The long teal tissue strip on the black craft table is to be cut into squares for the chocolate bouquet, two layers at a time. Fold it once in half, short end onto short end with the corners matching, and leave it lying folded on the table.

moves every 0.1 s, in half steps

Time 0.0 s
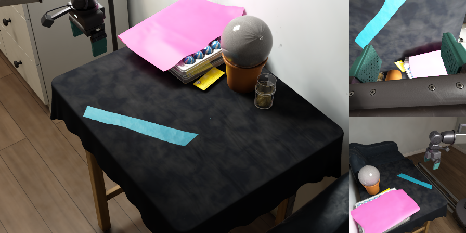C545 R442742560500600500442500581094e417693554

R500500500500500500460
R511500492500498498460
R529500480499496494460
R550500467498494489500
R563498459496492485460
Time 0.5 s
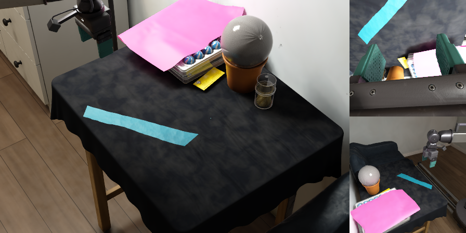C545 R449742555505600499440503580075e421693552

R572498453497490483460
R581496448497488481460
R586496445497488481468
R588494443497486479500
R588492443497486479500
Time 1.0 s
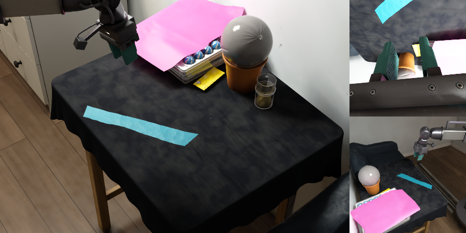C545 R469741542520598498433515572030e433693542

R588492443497488479500
R583492448499490482500
R572492453499490484500
R556492464498492486500
R541494472500494488500
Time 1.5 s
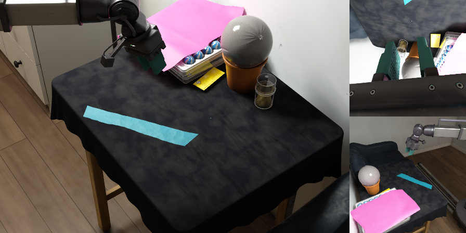C545 R487739531533594499430525566030e445693531

R525496484
R511498492
hold
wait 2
R500502500
R500510500e500510500
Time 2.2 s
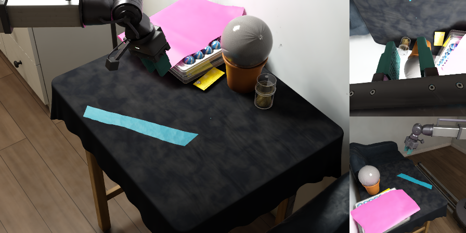C545 R489739529535593500430527566030e447693529

R500522500e500522500
R500534500e500534500
R500542500e500542500
R500552500e502546500
R500560500e506548501
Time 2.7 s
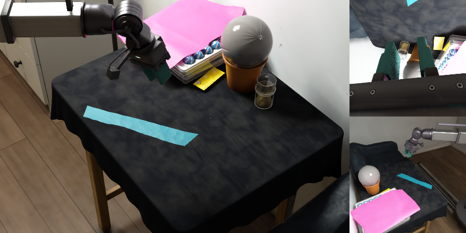C545 R489747529535594500430526566030e447702529

R500560500e504548501
R500560500e502548500
R500558500e500548500
R500560500e502548500
R500560500e500548500
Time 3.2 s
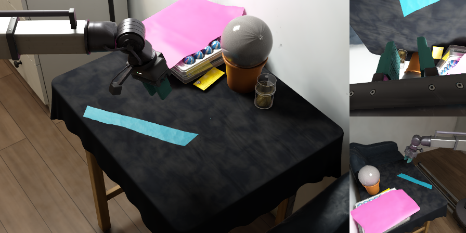C545 R489760529534594500429526566030e447714529

R500560500e500548500
R500560500e500548500
R500558500e500548500
R500560500e500548500
R500560500e500548500
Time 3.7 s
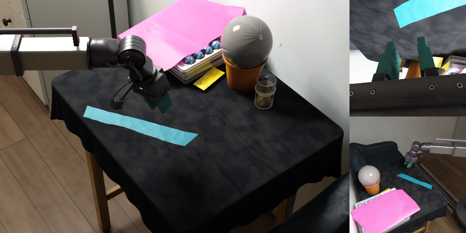C545 R489772529534594500429526566030e447727529

R500560500e502548500
R500560500e500548500
R500558500e500548500
R500558500e500548500
R500558500e500548500
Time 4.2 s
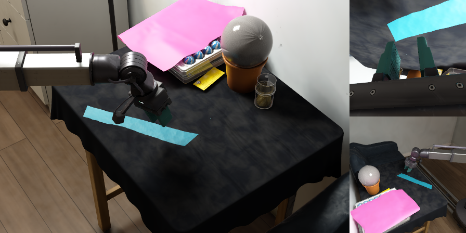C545 R489785529534594500429526566030e447739529

R500556500e500548500
R500552500e498548502
R500542500e496544501
R500528500e496528501
hold
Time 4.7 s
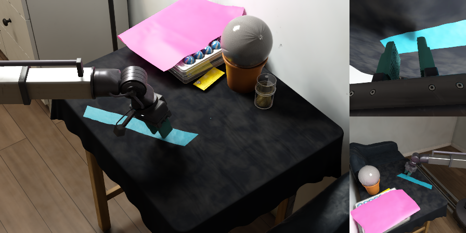C545 R489796529535594500430527566030e447750529

hold
hold
R500500500
hold
hold
R523506498499500508500
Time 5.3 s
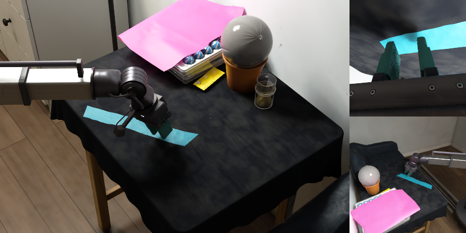C545 R489796529535594500429526566030e447750529

R545510495499500518500
R564516494500500528500
R564514494501500535500
R557512495501500535500
R545506495501500533500
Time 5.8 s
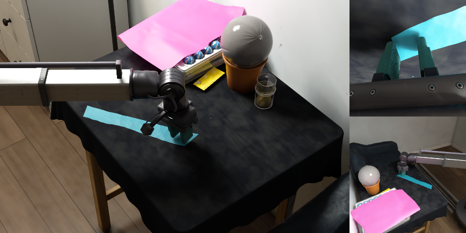C545 R503799528511599500425508566030e471751528

R531502497500500524500
R521500497499500516500
R510500500499500508500
R504500501499500504500
hold
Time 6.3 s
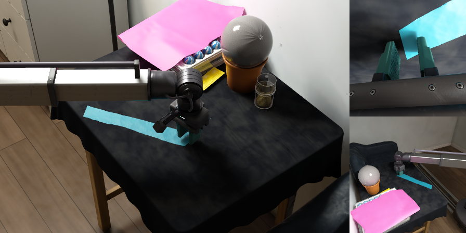C545 R507799527500600500425500566030e482750528

hold
hold
R500506500
R500512500
R500514500
hold
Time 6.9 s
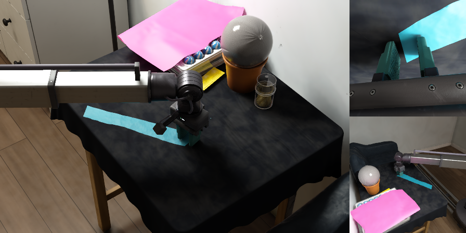C545 R507801528500600500425500566030e482752528

hold
R500498500
hold
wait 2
R500502500
R500506500
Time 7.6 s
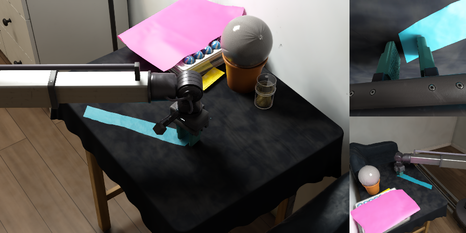C545 R507801528500600500425500566030e482752528

R500506500
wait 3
R500502500500500500497
hold
R502502500500500500493
hold
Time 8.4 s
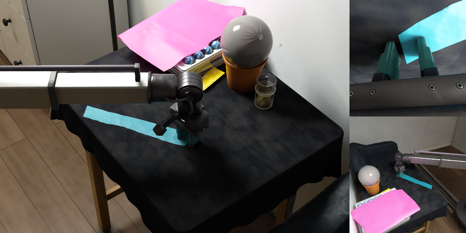C545 R507802528499600500425499566030e483753527

hold
hold
R502502498498500498497
hold
hold
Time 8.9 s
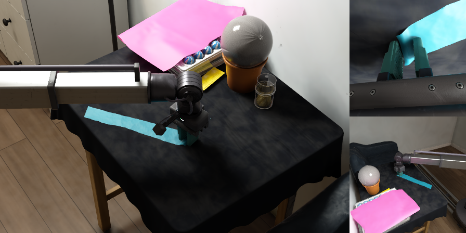C545 R507802528500600500425500566020e482753528

hold
R502502498500500500496
hold
hold
hold
R502502498498500498496
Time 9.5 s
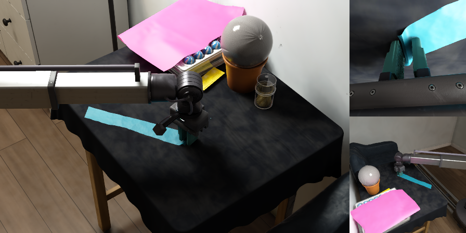C545 R507802528499600501425499566016e482753528

hold
hold
hold
R502502498500500500494
hold
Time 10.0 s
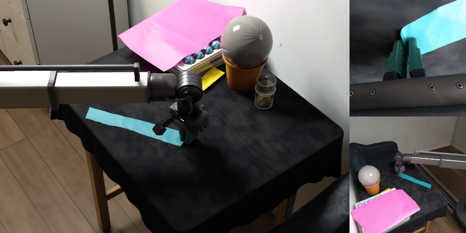C545 R507802528500600500425500566004e482753528

hold
R502502498498500500503
hold
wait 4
R502502498500500500500
hold
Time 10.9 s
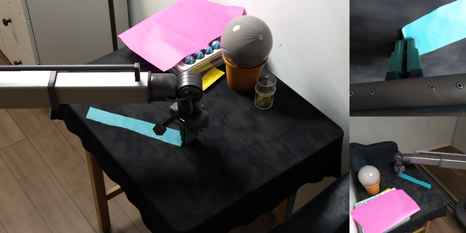C545 R507802528500600500425500566004e482753528

hold
R502502498494500487500
R502500498490500474495
R502496498488500464500
R502492498488500460500
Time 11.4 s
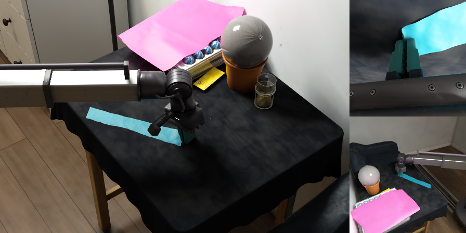C545 R507801528513599495425513565003e476753530

R500486500490498458500
R498480502492496458500
R493476503494496463500
R493478503494496471500
R496486501497498483500
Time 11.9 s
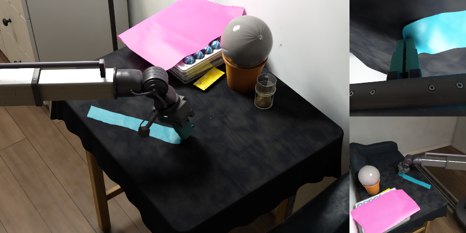C545 R506797528544589490433541562001e460753532

hold
hold
hold
R498492502495500491500
R493484503490500484500
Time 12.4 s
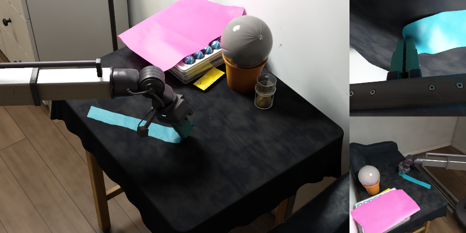C545 R506795528549587488435545561001e458753533

R487476506488500476500
R483470507488498472500
R474462510489498466500
R466456513488496464500
R457452517486494461500
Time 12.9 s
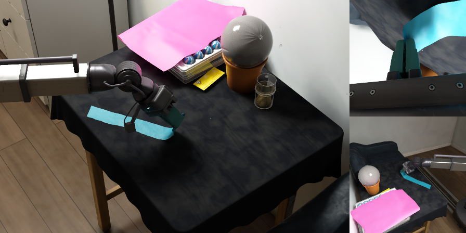C545 R500787531570569481448567554001e443753538

R446448522488492462500
R431450530489490464500
R417454536489486468500
R409464538490484476500
R405474538490482484500
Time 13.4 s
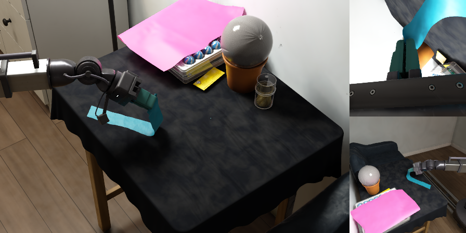C545 R481776539586548485462582543001e417753543

R402488541493480493500
R400502541494478501500
R402518541494476513500
R405530540493476521500
R417536536494480525500
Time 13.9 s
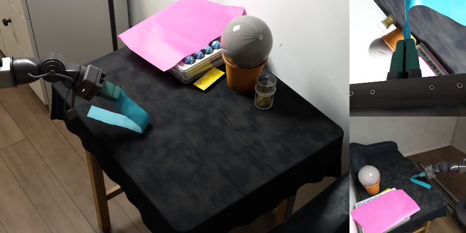C545 R459778548586552497452582531001e393753545

R431536530496484526500
R452530523497488522500
R465522515497492518500
R483514507
hold
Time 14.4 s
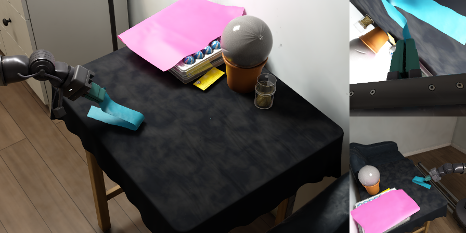C545 R447785553577564502437574524001e385753546

R500502500500498502500
hold
hold
hold
R491508503497498506500
R483516505494496513500
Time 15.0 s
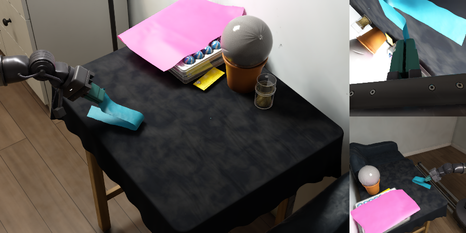C545 R446786553575566503435572522001e385753546

R474522508491494519500
R470526509489492520500
R466528513488492524500
R464530512486492526500
R466526511486492526500
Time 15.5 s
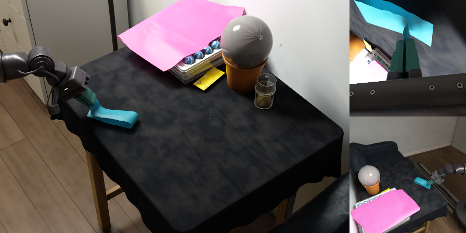C545 R438792555561579499421560511001e384753549

R470522509488492522500
R476516508493494517500
R483512505494496513500
hold
hold
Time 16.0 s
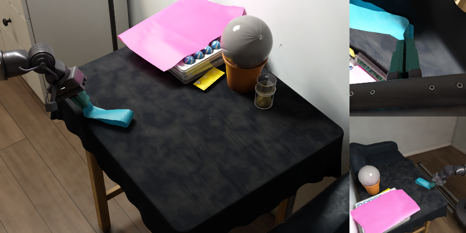C545 R434795557552585497415552505001e384753552

hold
hold
R501500504
R503500507500498500519
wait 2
R500502502
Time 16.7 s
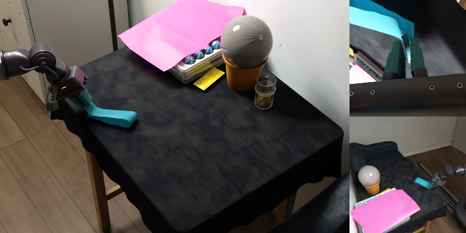C545 R434795558552585497415552504016e385753552

hold
hold
hold
hold
hold
R511490494499504492500
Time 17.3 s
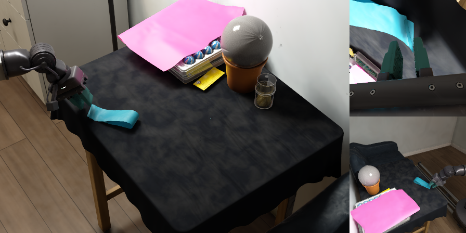C545 R434795558552585497415552504020e385753553

R526480488499510482500
R552474476498518475500
R576476465498524475500
R596480454497528481500
R603488451498530488500
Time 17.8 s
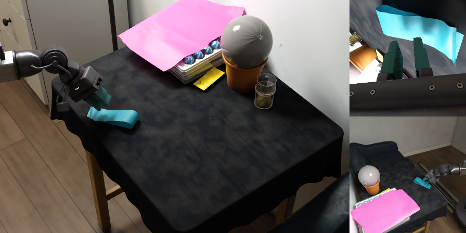C545 R451790550564575485427566517020e393753552

R603496451499530496500
R596504454499528504500
R575514463504522513500
R550524476509516522500
R527530486512508528500
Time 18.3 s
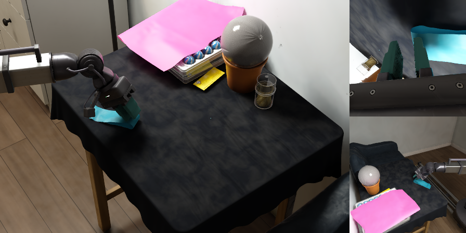C545 R470793541553581476426558533020e417753549

R511532498513502532500
R500528500515500533500
R500524500513500530500
R500514500509500520500
hold
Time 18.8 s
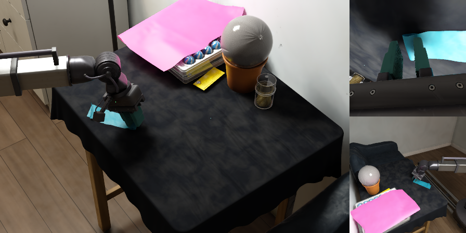C545 R470798541533593485415537538020e429753545

hold
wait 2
R500492500e500492500
R500478500e500478500
R500462500e498462500
R500448500e496454501
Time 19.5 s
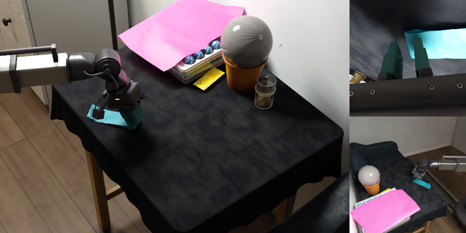C545 R470795541533593485415537538020e429749545

R500436500e493452503
R500436500e494450501
R500440500e498452500
R500442500e500452500
R500442500e500452500
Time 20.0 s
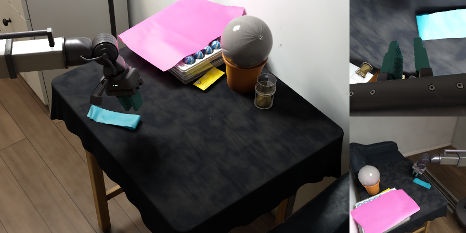C545 R470782541535593484416538538020e428737545

R500442500e500452500
R500446500e500452500
R500454500e504452499
R500472500e502470498
hold
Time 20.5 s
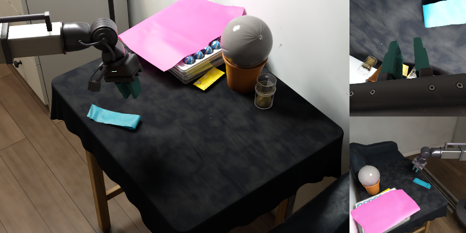C545 R470771541533593485415537538020e429725545

hold
hold
hold
R478502499506498501540
R456504497512498502540
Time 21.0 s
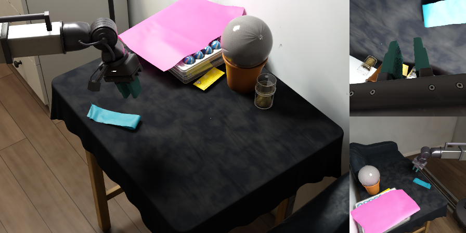C545 R469771541533593486415536538020e428726545

R434504494518498503540
R428504495522496503540
R436504496520496503540
R452502496514498502540
R476502498
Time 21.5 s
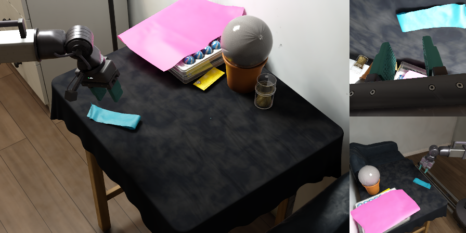C545 R454772540531595501413528541048e414726538

hold
R500500500502500500500
hold
hold
hold
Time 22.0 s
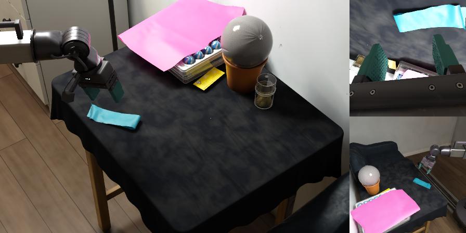C545 R453772540531595502413527541070e413726537

hold
hold
hold
hold
hold
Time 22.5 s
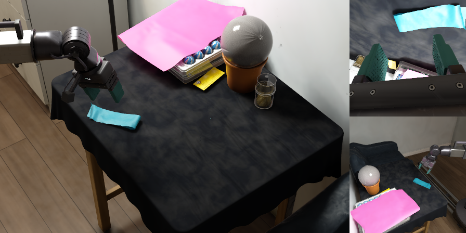C545 R453772540531595502413527542070e413726537

hold
hold
hold
hold
hold
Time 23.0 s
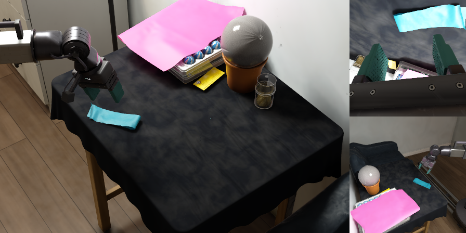C545 R453772540531595502413527542070e413726537

done
